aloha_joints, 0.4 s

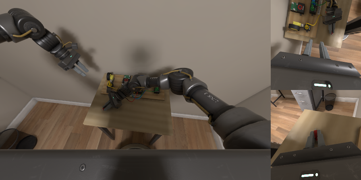R joints 70 -3 -108 71 -25 22 -127, 413 204 815, -35 74 -57, 91 42 0, 11. L joints 102 49 -101 89 -72 31 38, 549 301 1014, -5 -46 -89, -99 12 0, 25. Torso joints 736. Base. Head 0 54. Camera 123 0 1422, 59 0 -81, 0 -100 0
[1.788, 0.853, -1.762, 1.555, -1.251, 0.535, 0.666, 0.23, 1.216, -0.055, -1.880, 1.240, -0.443, 0.390, -2.218, 0.10, 0.736, 0.000, 0.000, 0.000, 0.000, 0.944]

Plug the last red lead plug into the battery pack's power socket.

[1.788, 0.853, -1.762, 1.555, -1.251, 0.535, 0.666, 0.23, 1.228, -0.047, -1.873, 1.258, -0.449, 0.388, -2.208, 0.00, 0.736, 0.000, 0.000, 0.001, 0.001, 0.943]
